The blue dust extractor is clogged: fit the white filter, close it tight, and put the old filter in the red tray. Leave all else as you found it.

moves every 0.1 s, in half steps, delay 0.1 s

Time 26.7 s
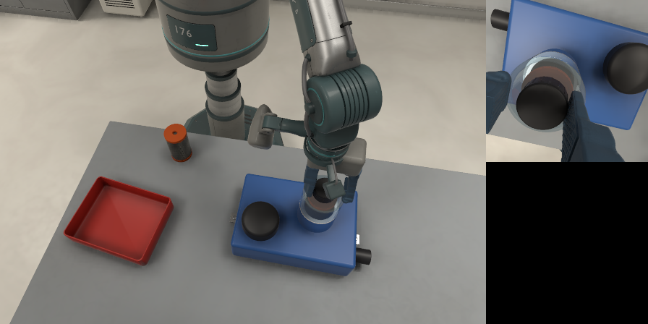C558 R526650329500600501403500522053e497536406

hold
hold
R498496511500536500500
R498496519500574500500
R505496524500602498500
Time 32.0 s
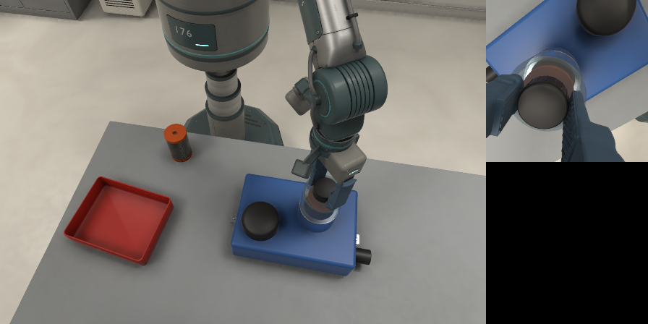C558 R528650332501600501443500582043e498533407

R485488485496386503500
R489488484496396501500
R493490487496414501500
R497498495498450500500
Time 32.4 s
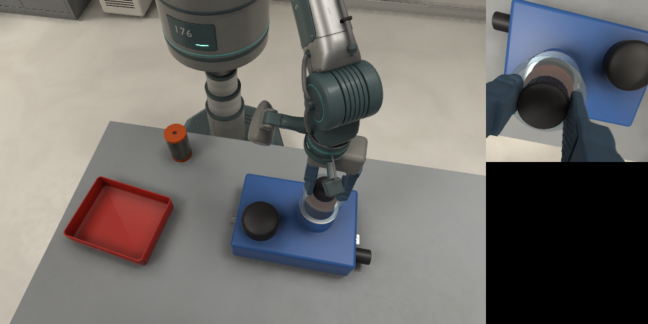C558 R526649329500600500401500511043e496535406

R498498500
hold
R498496502500500500500
R498496502
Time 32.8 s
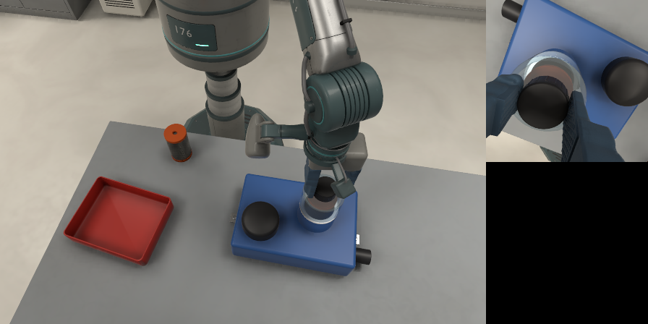C558 R525649328500600500400500503043e497535406

hold
hold
hold
R498478502
R499456504500502500500
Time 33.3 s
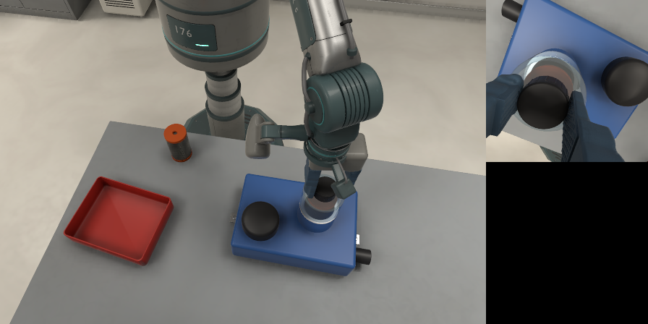C558 R525648328500600500400500503043e496535406

R499426506500508500500
R504412511500518500500
R528414529500532500500
R553434548500548500500
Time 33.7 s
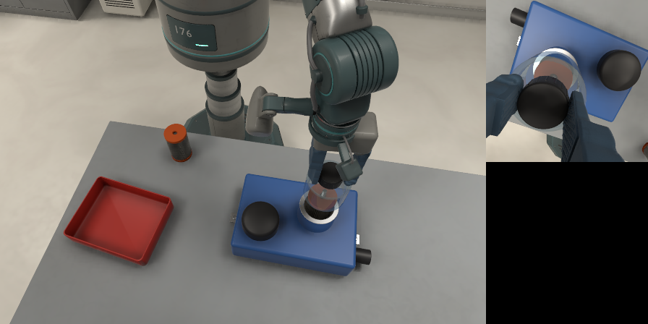C558 R527632330500600500401500516043e496526411

R577460568500560500500
R591480577502566500500
R598494580502568498500
R597504576502568498500
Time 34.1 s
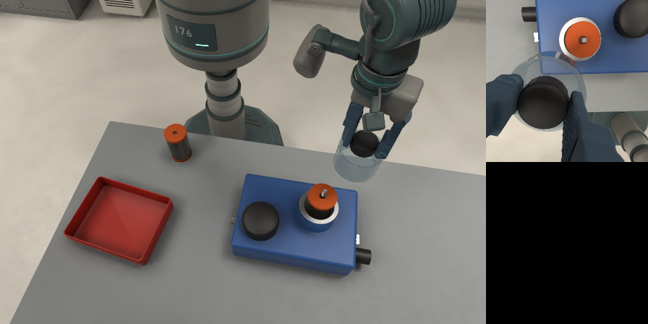C558 R543627343499600500416500554043e502521419

R592528571502568498500
R585556564502570498500
R570584551500570498500
R555600540500572498500
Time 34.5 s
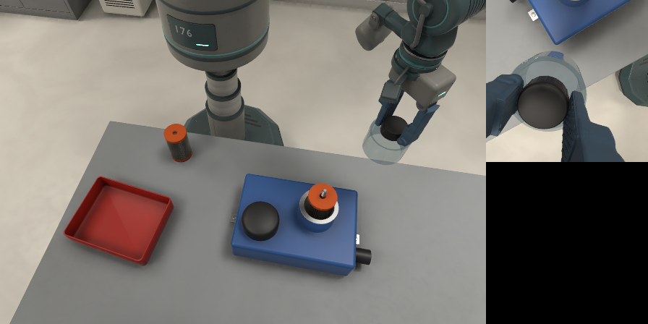C558 R563638358499600500458500591043e515524424

R540612529500574498500
R532616518500572498500
R522618510500568498500
R517616505500560498500
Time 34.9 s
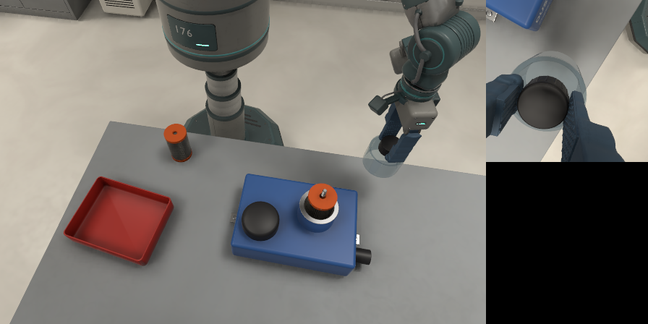C558 R571663362499600501509500600043e524538420

R509600502500538498500
R502576502498518498500
R498548500
R498530502498502498500
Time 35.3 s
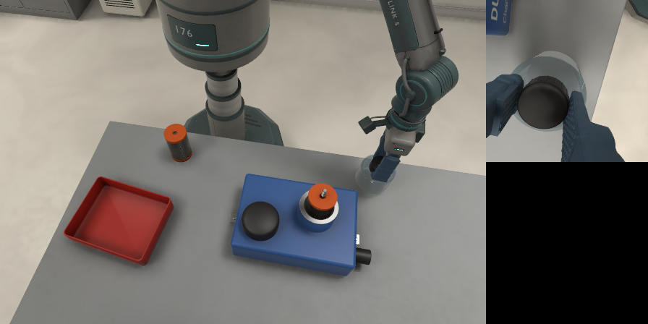C558 R572681363499600500527500596043e527550416

R498512502
hold
hold
R498498500500500500515
hold
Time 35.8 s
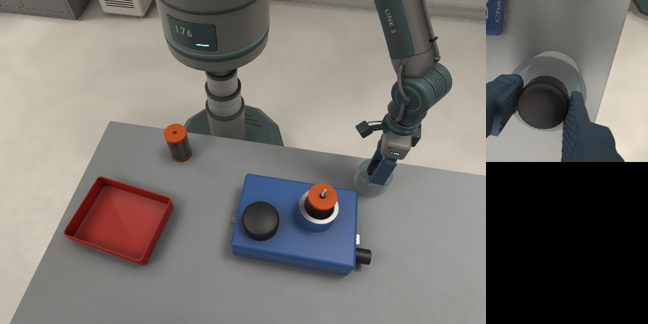C558 R572682363500600500527500596043e528551416

hold
hold
hold
hold
R500476510
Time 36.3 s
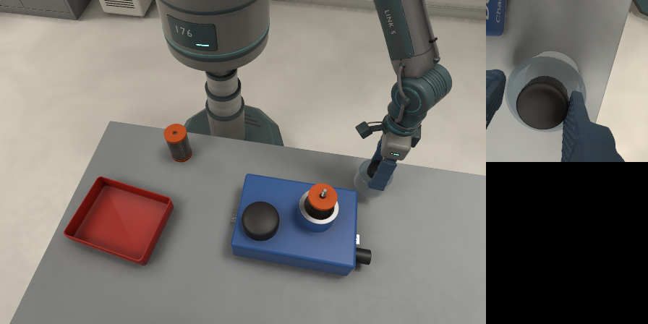C558 R572683362500600500527500596058e528552415

R503448516500502500520
R503410514500512500500
R497388507500524500500
R485376487500536500500
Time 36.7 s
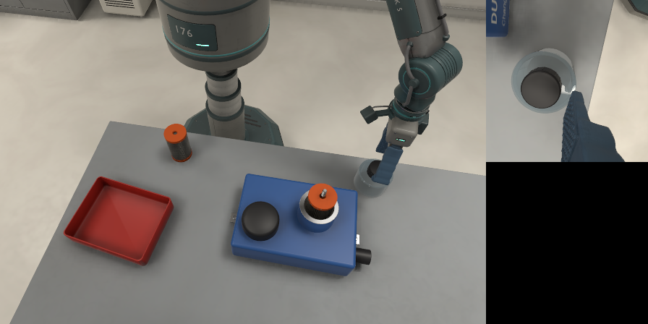C558 R573670364500600500533500594078e526544418

R467380470502544500500
R445396448502546500500
R426418435500546500500
R411446424500546502500
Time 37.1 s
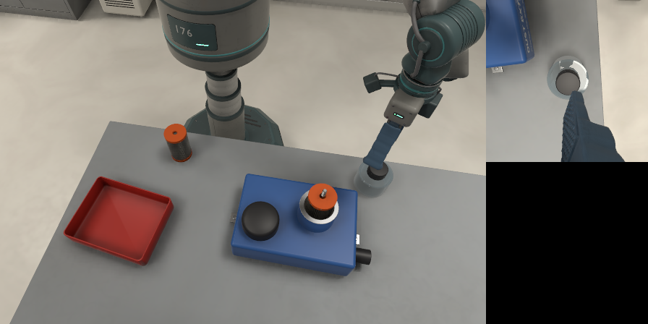C558 R562646354501600500564500577078e515529420

R406468417500544502500
R406488419500542500500
R414498428500538500500
R434516446498532500500
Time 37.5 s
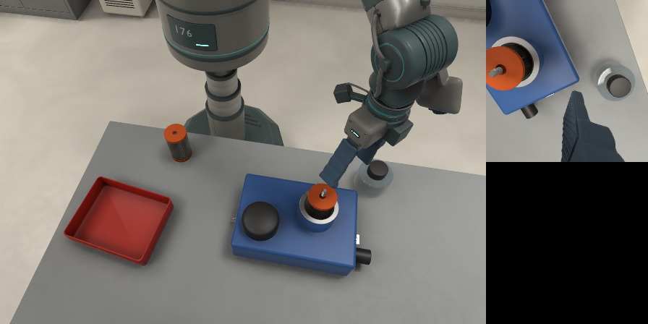C558 R544642337501600501584499554078e505532412

R458540466498526502500
R480564484498518500500
R493576493498512500492
R496566499
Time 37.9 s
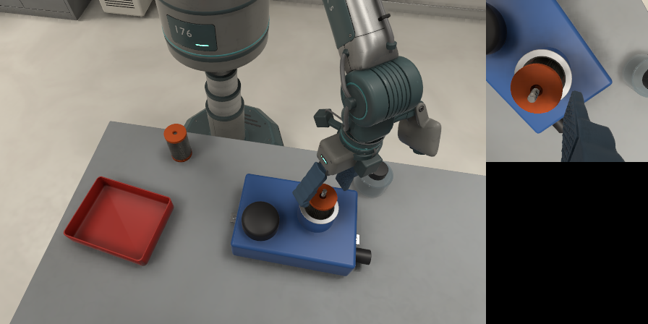C558 R538652332500600501591500542078e503538407

R494548499498502500485
R492524500
R492506502500500500460
R496496501500498500460
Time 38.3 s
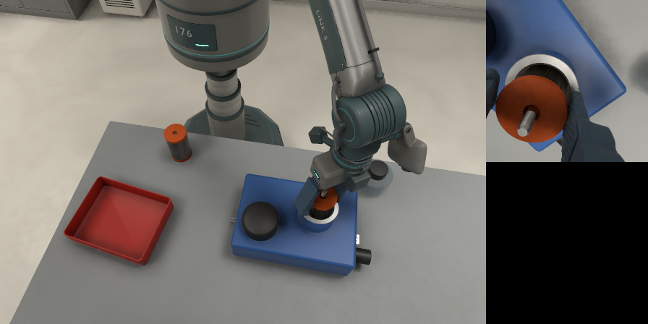C558 R537662331500600500592500540057e504544404

R498496502500500500490
R498496502500500500490
R498496502500500500490
hold
hold
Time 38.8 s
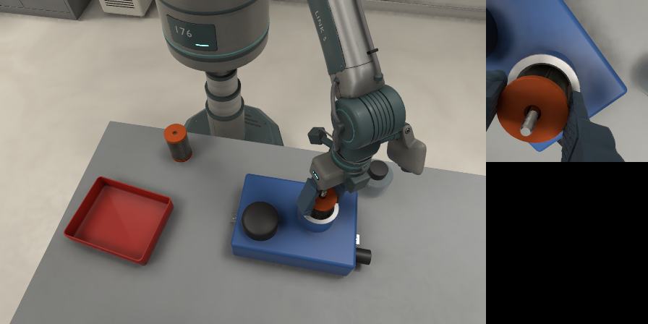C558 R537662331500600500592500540057e504545404

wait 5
R498474502
R499446504
R499408504
R499384504
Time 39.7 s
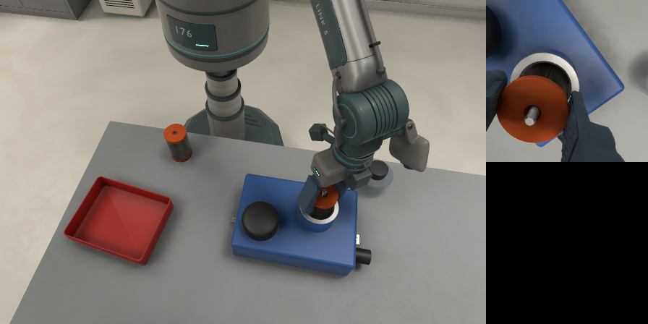C558 R537655331500600500592500540057e503539406

R498366502500500500500
R495368503
R476392503500502500500
R450424504500504500500
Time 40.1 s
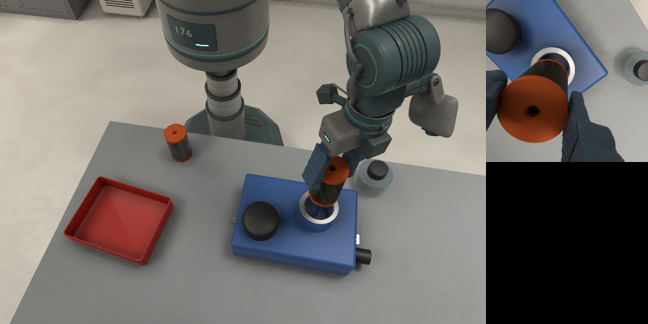C558 R536629331500600500592500540057e499526413

R413460503502512500500
R384482503500518500500
R366496505500522502500
R364498505500522502500
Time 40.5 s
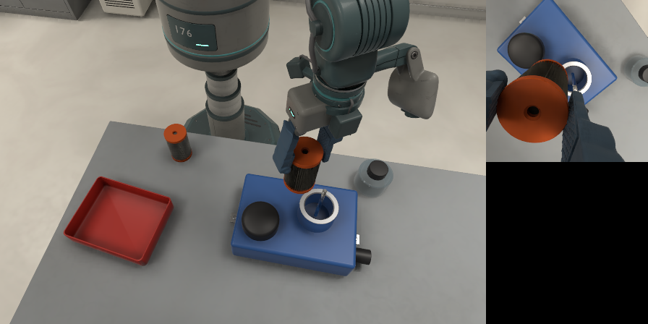C558 R517622331501600500595499531057e488519415

R364504503500522502500
R366510503500524502500
R366522503500524502500
R368534502500524500500
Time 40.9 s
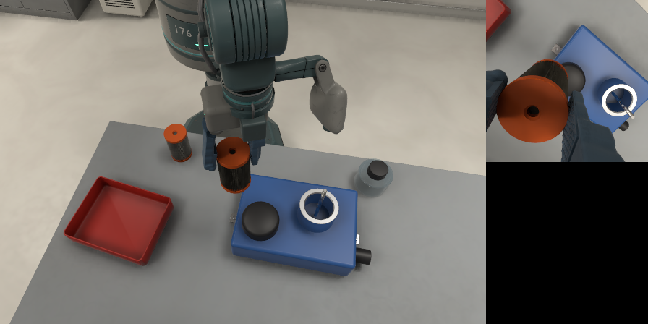C558 R489624330501600500599499515057e475516415

R372546503500524500500
R376554503498524502500
R380562502498522502500
R384570501498522502500
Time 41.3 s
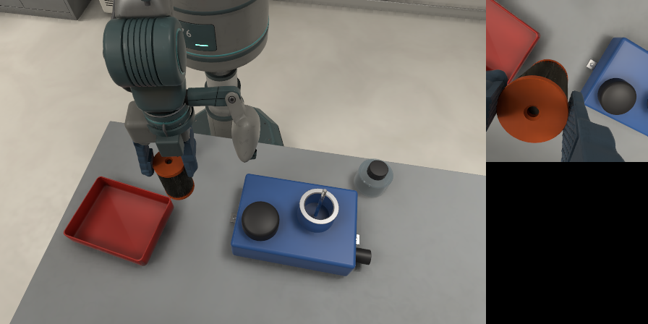C558 R463634330501600500600499497057e462520411

R388578502500524502500
R392580501500524502500
R398582502498520502500
R409582502498514502500
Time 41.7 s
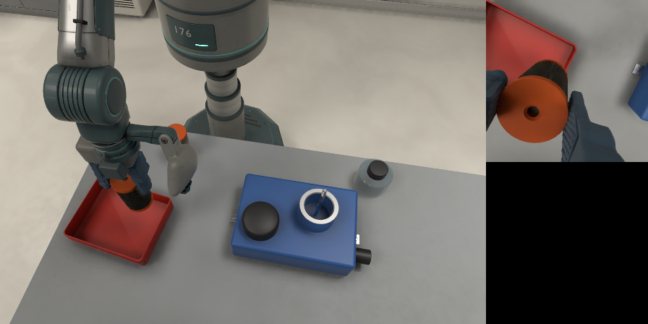C558 R442649330501600501598500483057e453528406

R429566502498508500500
R454546503498504500500
R478520502
hold
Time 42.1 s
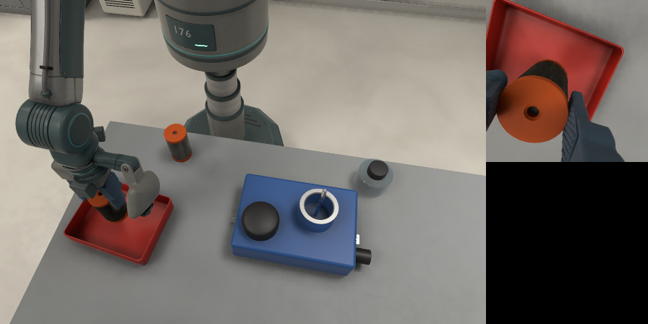C558 R426664330501600500597499475057e443538402

hold
hold
R500516502
R500538502
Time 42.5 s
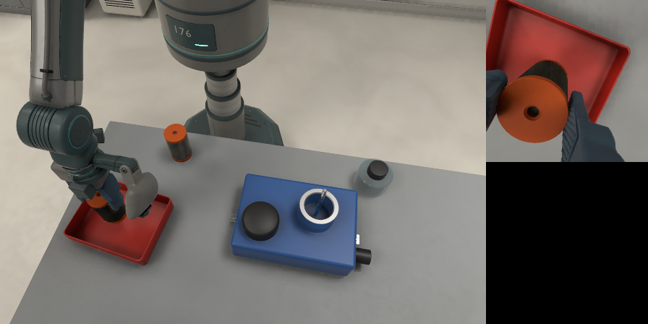C558 R426665330500600500597500475057e443539401

R500558502
R500560500
R500548502
R500530502
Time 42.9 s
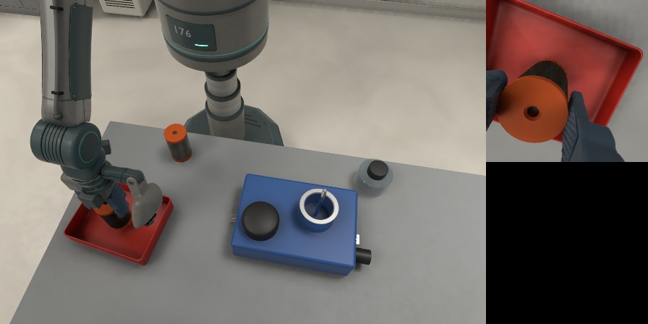C558 R426677330500600500597500475057e443547398

hold
R498500502
hold
hold
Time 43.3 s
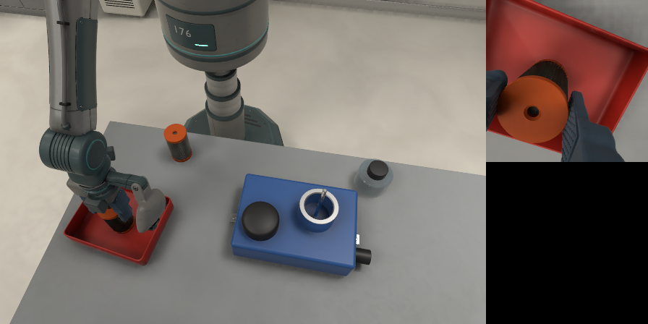C558 R426679330500600500597500475057e442548397

R501502504500500500516
hold
hold
hold
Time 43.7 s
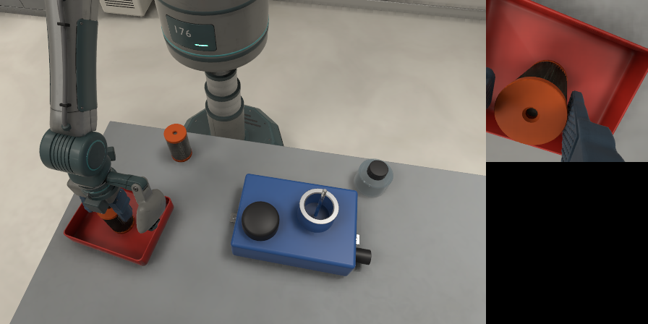C558 R426680330500600500597500475073e443549397

hold
hold
R502474502
R506450501500500500506
R509424506500498500500
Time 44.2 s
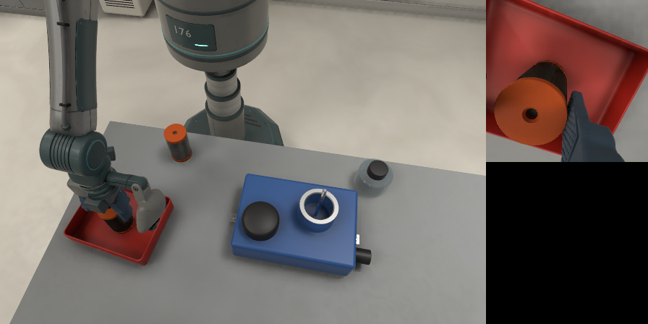C558 R426677330500600500597500475073e443545398

R514418520500496500500
R530434547500494500500
R548464578500492500500
R561486600500490500500
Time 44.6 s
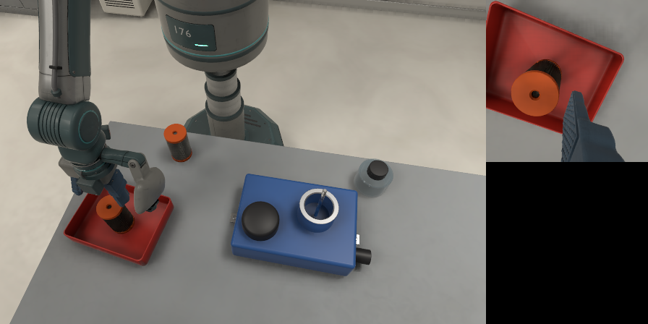C558 R431663336500600500598500479079e447530405

R567496611502490500500
R570500614502490500500
R572502614502490500500
R569506610502492500500
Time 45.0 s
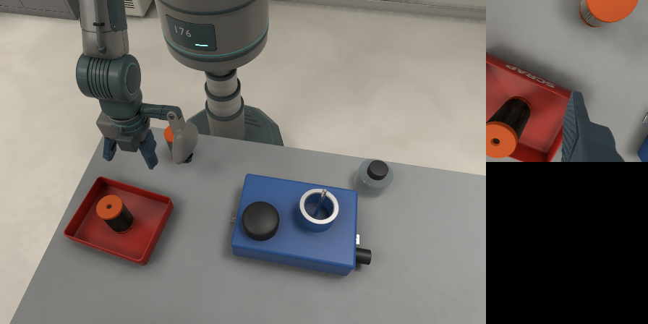C558 R443663356500600499599500485079e452520412

R564512605502492500500
R549514582
R534512556
R516506529502498498500
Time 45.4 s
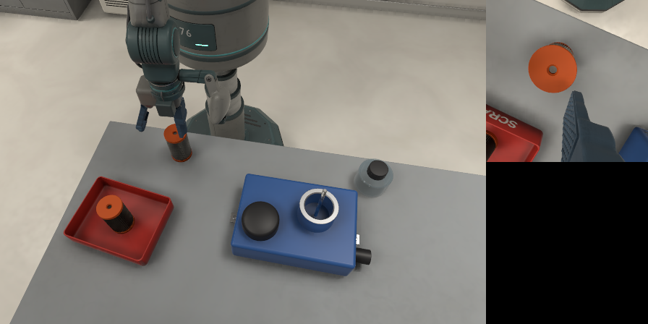C558 R456665377499600499600501490079e459513417

hold
hold
hold
R502512502
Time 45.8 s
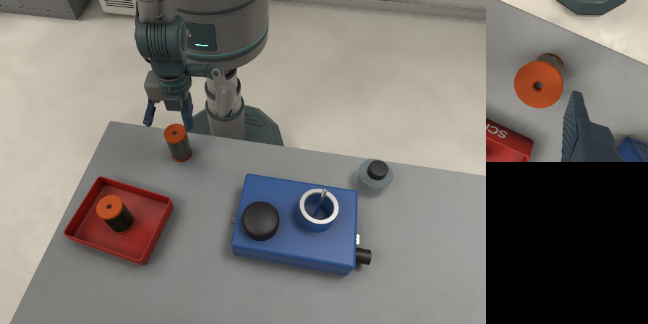C558 R458666380500600500600500491079e460513417

R502530502500500500492
R500548500
R496556501
R493548504
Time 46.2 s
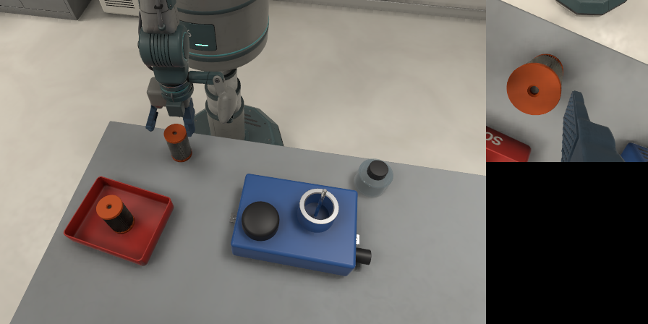C558 R458673380500600501600500491073e460520411

R493534504498502500492
R493516504
R493504504
hold
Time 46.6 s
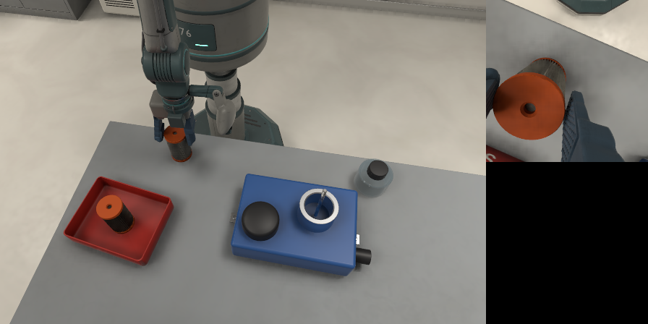C558 R457680380500600500600500491063e459524408

hold
hold
R500498502500500500460
R500498502500500500460
R500496502500500500460
